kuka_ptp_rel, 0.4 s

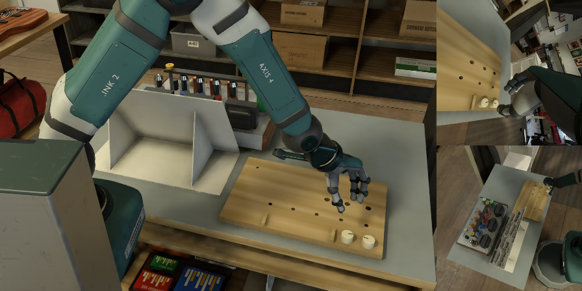R joints 68 32 118 -11 -30, 262 -509 127, -23 -23 -95, 71 -70 0, 36, tips 15 21 124, 23 72 125, 7 72 125. Torso joints 668. Base. Camera -436 -345 767, 80 13 -59, 14 -99 -3

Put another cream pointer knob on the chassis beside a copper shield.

PTP_REL {A1 0.65, A2 2.72, A3 -0.61, A4 -2.00, A5 -0.34}
GRIP(35.7)
